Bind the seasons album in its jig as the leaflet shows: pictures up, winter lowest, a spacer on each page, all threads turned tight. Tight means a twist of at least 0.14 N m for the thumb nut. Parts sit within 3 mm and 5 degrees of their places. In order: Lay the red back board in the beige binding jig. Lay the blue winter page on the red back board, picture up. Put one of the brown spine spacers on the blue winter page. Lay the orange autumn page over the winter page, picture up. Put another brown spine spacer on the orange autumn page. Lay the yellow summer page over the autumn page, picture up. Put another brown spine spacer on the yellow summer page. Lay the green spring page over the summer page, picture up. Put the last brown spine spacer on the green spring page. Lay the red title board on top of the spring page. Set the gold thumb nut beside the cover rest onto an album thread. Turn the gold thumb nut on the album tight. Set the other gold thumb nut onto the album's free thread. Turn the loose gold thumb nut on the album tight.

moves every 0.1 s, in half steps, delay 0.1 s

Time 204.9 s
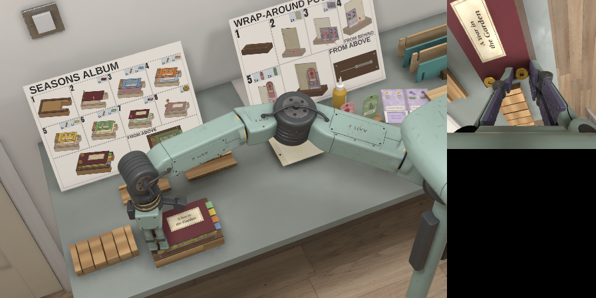C549 R437816459500600500515500401023e519760496

R500500500500496500500
hold
hold
R500500500500500500492
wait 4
R500500500500548500500e501490499
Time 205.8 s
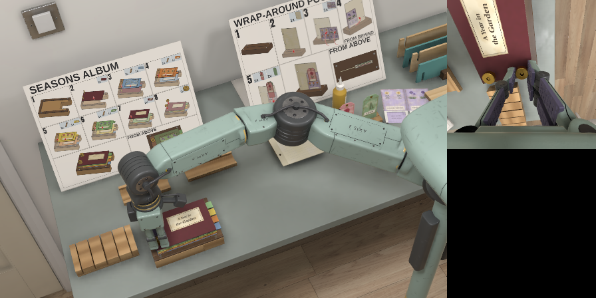C549 R437816459500600500517500401020e519760496

R500500500500596500500
R500500500500616500500
R500500500500618500500
R500500500500618500500
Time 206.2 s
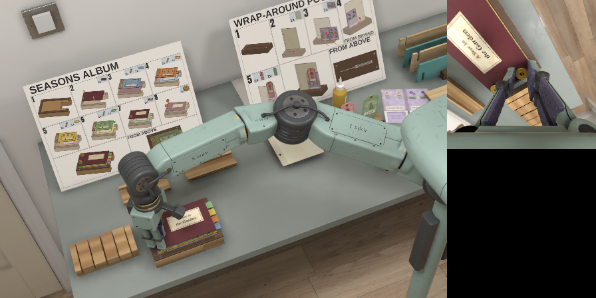C549 R437816459500600500453500412020e519758495

R500500500500618500500
R500500500500618500500
R500500500500618500500
R500500500500616500500
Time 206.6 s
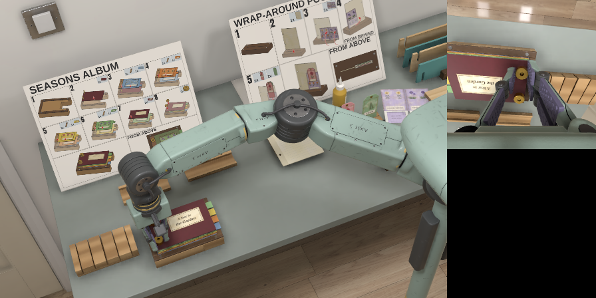C549 R437816459500600500402500478020e520757495

R500500500500618500500
R500500500500618500500
R500500500500618500500
R500500500500620500500e503484494
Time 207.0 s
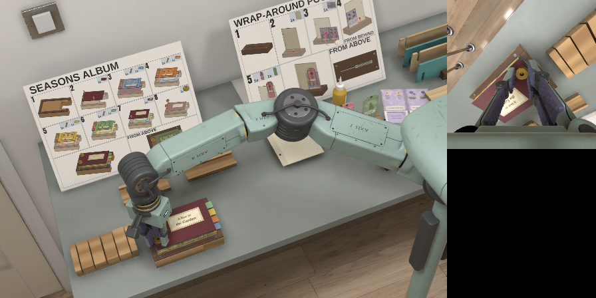C549 R437816459500600500420500560020e520755494

R500500500500618500500
R500500500500618500500
R500500500500618500500
R500500500500618500500
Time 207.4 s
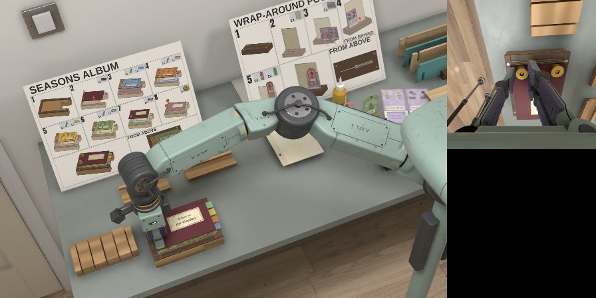C549 R436816459500600500493500600020e520752493

R500500500500616500500
R500500500500618500500
R500500500500620500500
R500500500500618500500
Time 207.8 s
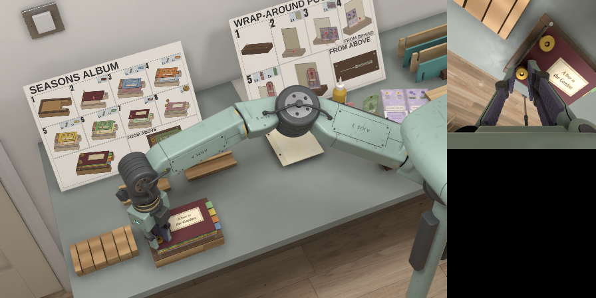C549 R436816459500600500571500570020e520750492

R500500500500616500500e503482492
R500500500500618500500
R500500500500620500500
R500500500500620500500
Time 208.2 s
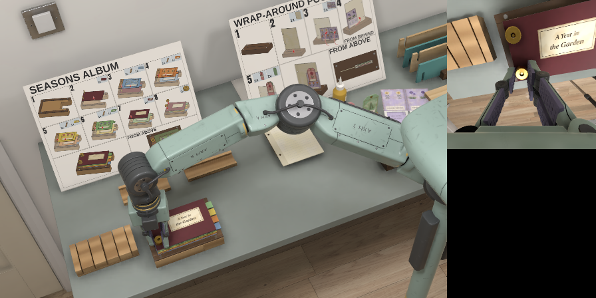C549 R436816459500600500600500492020e521747491

R500500500500610500510
R500500500500570500508
hold
hold
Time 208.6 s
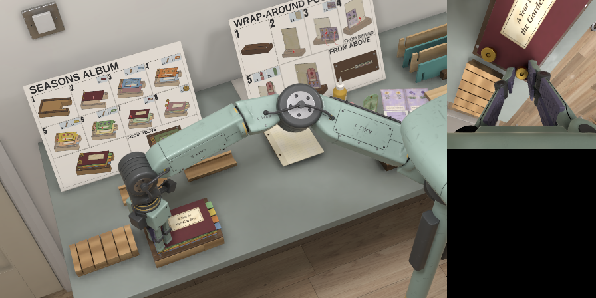C549 R436816459500600500575500434028e521745490

R500500500500492500500
R500500500500452500500
R500500500500408500500
R500500500500384500500
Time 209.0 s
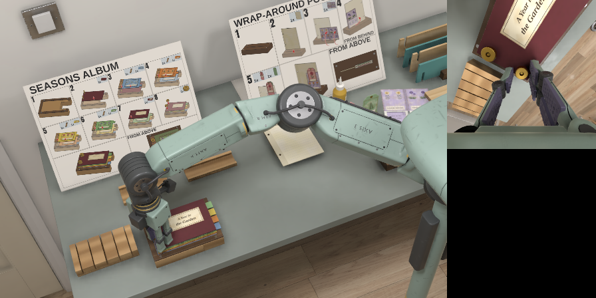C549 R436816459500600500588500453028e521747490

R501502501500384500500
R501500501500380500500
R500500500500382500500
R500500497500382500500
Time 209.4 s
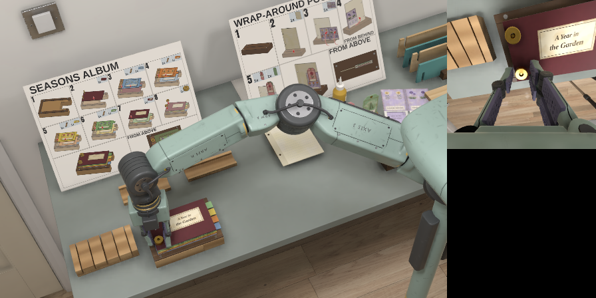C549 R437816459500600500593500536028e520750492

R500500500500382500500
R500500500500380500500e500506503
R500502500500380500500
R500500500500382500500
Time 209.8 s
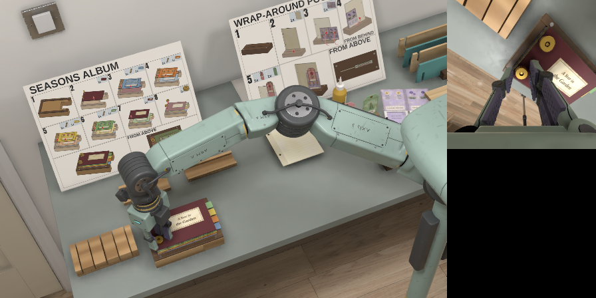C549 R437816459500600500533500594028e520752493

R500500500500382500500
R500500500500384500500
R500500500500384500500
R500500500500380500500
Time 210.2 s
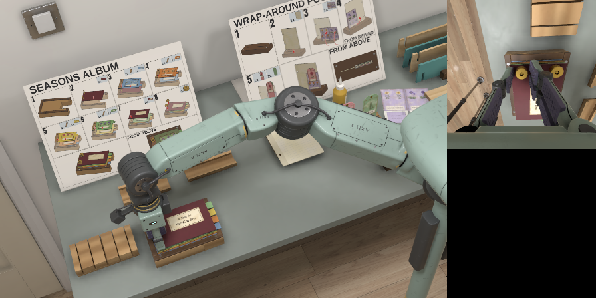C549 R437816459500600500451500587028e520754494

R500500500500382500500
R500502500500382500500
R500502500500384500500
R500500500500382500500
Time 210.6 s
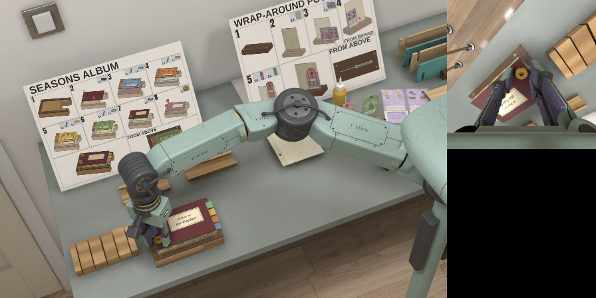C549 R437816459500600500402500519028e520757495

R500498500500382500500
R500500500500380500500
R500502500500382500500
R500502500500382500500
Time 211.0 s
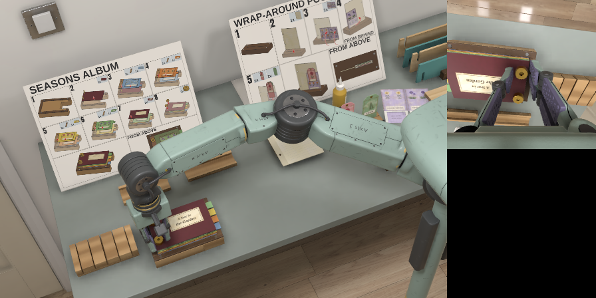C549 R437816459500600500422500438028e519759496

R500498500500382500500
R501500501500380500500
R500500500500390500485
R500500500500428500500
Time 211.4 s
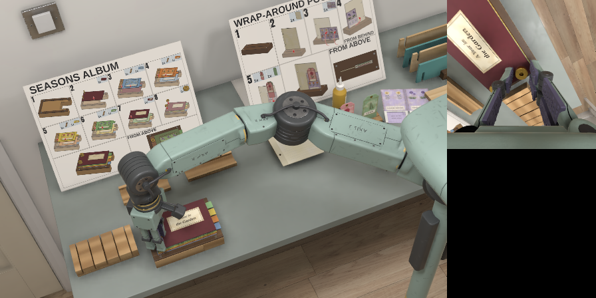C549 R437816459500600500495500400028e519760496

hold
R500500500
hold
hold
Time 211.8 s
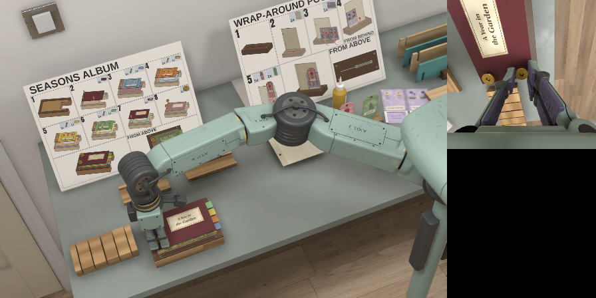C549 R437816459500600500517500401020e519760496

R500500500500500500492
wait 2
R500500500500548500500
R500500500500596500500
R500500500500616500500e501488499
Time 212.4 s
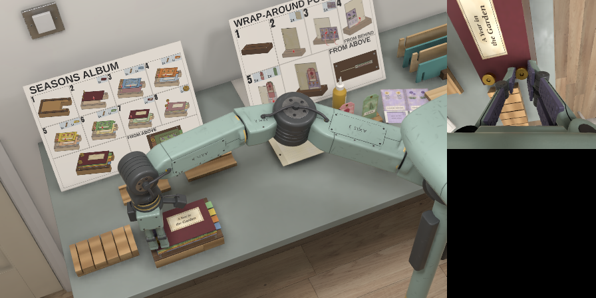C549 R437816459500600500494500400020e519760496

R500500500500618500500
R500500500500616500500
R500500500500620500500
R500500500500620500500
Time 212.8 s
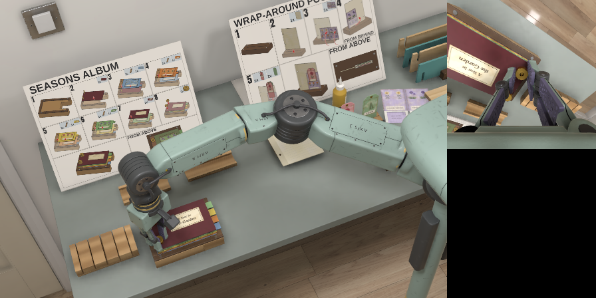C549 R437816459500600500421500439020e520758496

R500500500500618500500
R500500500500616500500
R500500500500618500500
R500500500500620500500
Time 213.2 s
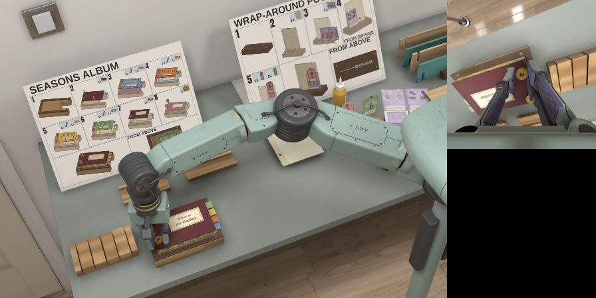C549 R437816459500600500402500520020e520756495

R500500500500618500500e502482493
R500500500500620500500
R500500500500620500500
R500500500500620500500
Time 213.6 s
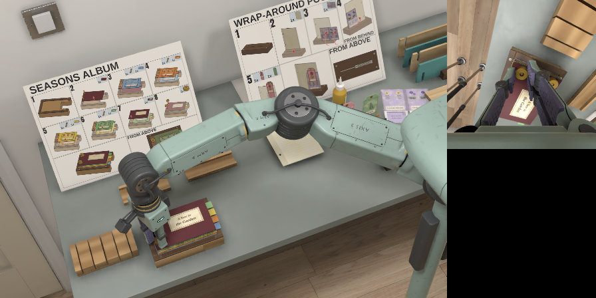C549 R436816459500600500451500587020e520753494

R500500500500620500500
R500500500499618499500
R501500501499616499500
R501500501500616500500
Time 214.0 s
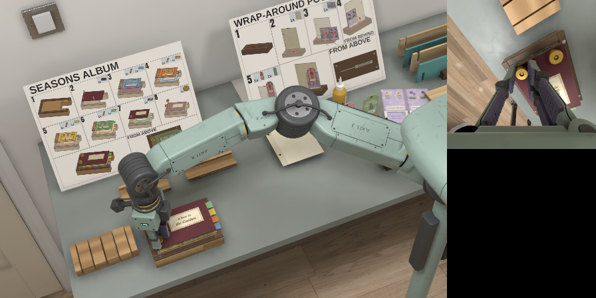C549 R436816459500600500535500594020e520752493

R500500500500618500500
R500500500500620500500
R500500500500622500500
R500500500500620500500
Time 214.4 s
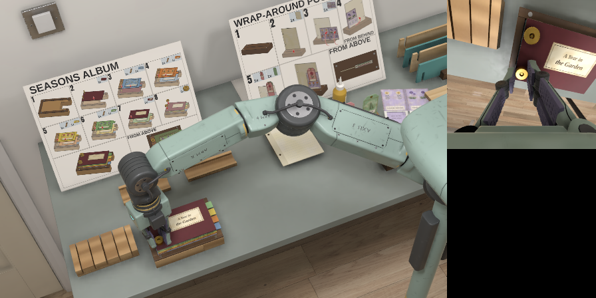C549 R436816459500600500594500535020e521749492

R500500500500618500500e503480489
R500500500500620500500
R500500500500612500510
R500500500500570500508
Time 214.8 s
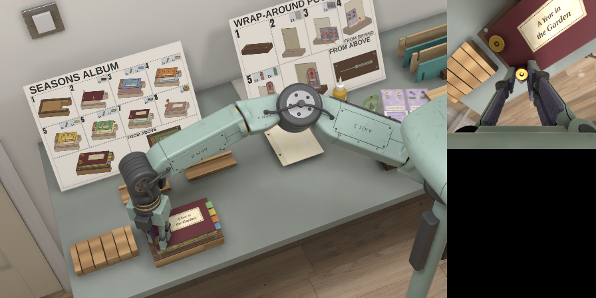C549 R437816459500600500587500452020e521746490

R500500500500526500500
R500500500
R500500500500492500500
R500500500500454500500
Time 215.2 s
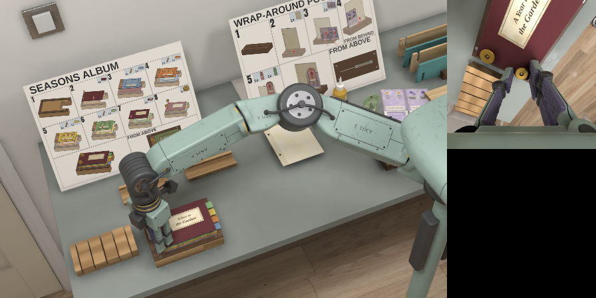C549 R436816459500600500576500435028e521745490

R500500500500410500500
R500500500500388500500
R500502500500386500500
R500502500500386500500
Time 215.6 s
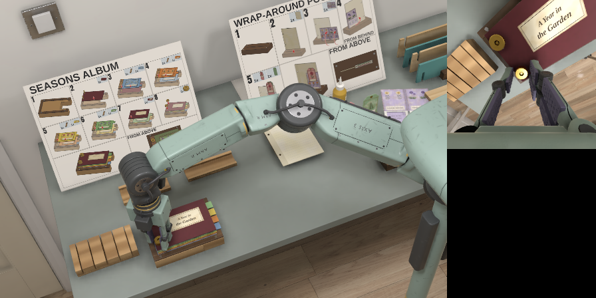C549 R437816459500600500600500492028e521748492

R500500500500384500500
R500500500500384500500
R500500500501384501500
R500500500501384501500
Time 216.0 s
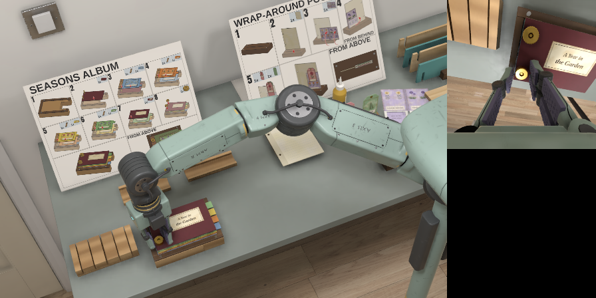C549 R437816459500600500572500569028e520751493

R500500500500384500500
R500500500500384500500
R500500500500384500500
R501500499500384500500
